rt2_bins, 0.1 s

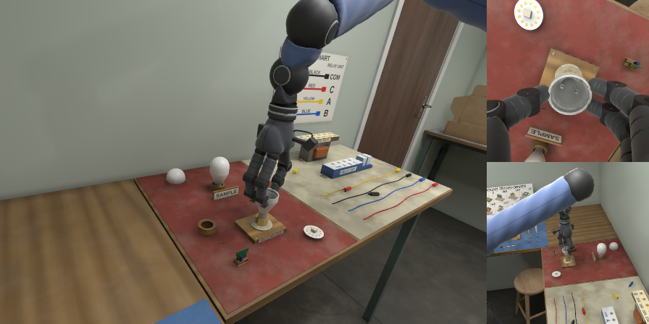R 672 7 106, 0 1 -100, 2 100 1, 47, tips 0 -35 176, 15 35 178, -15 35 178. Base. Camera 432 504 405, 50 -78 -39, -81 -58 12

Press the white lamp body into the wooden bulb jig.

0 128 128 125 128 128 128 200 128 128 128 128 128 128 128 128 128 128 128 128
